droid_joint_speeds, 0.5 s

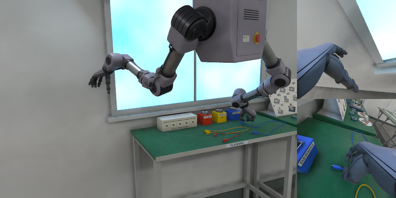R joints -26 36 86 5 -72 146, 216 -613 17, 29 -6 -96, -64 -76 -14, 5, tips 16 32 108, 22 60 109, 5 44 74, -11 40 65, -27 38 60. L joints 36 -13 79 -14 -65 3, 704 171 311, 23 0 -97, -97 0 -23, 96, tips 15 12 123, 26 -105 124, 5 -106 125, -16 -106 122, -40 -102 103. Torso joints 555. Base. Camera -568 1005 555, 71 -67 -21, -69 -72 -4

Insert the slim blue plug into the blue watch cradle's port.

[0.52, -0.33, -0.50, -0.56, -0.55, -0.03, 0.96, 0.000, -0.002, 0.003, 0.000, 0.003, 0.002, 0.000, 0.000, 0.001, 0.000, 0.000, 0.002, 0.000, 0.000, 0.000, 0.00, 0.00, 0.00, 0.00, 0.00, 0.00, 0.00, 0.000, 0.000, 0.000, 0.000, 0.000, 0.000, 0.000, 0.000, 0.000, 0.000, 0.000, 0.000, 0.000, 0.000, 0.000, 0.000, 0.000, 0.000, 0.000]
